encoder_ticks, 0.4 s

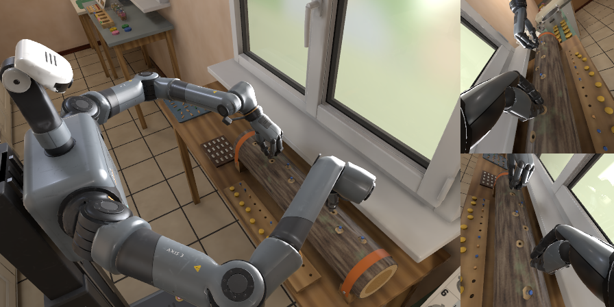R joints 57 68 -52 89 101 -61 -26, 643 -253 1055, -5 -1 -100, 59 81 -4, 0, tips 17 39 124, 24 52 125, 6 54 125, -13 40 64. L joints 63 51 -60 103 78 -54 -2, 605 25 1053, 4 0 -100, -45 89 -2, 0, tips 17 -40 123, 24 -55 125, 6 -56 124, -13 -41 63. Torso joints 739. Base. Camera 197 -682 1802, 26 69 -67, 90 -43 -10
2700,2819,1455,3060,3194,1359,1751,0,17,39,124,24,52,125,6,54,125,-13,40,64,2761,2626,1367,3217,2937,1428,2020,0,17,-40,123,24,-55,125,6,-56,124,-13,-41,63,739,0,0,2048

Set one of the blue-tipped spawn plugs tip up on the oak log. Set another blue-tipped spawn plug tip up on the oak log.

2695,2805,1434,3056,3136,1406,1834,0,17,42,123,24,50,124,6,52,124,-13,40,64,2758,2618,1339,3205,2881,1457,2084,0,17,-43,122,24,-53,124,6,-56,124,-13,-41,63,739,0,0,2048
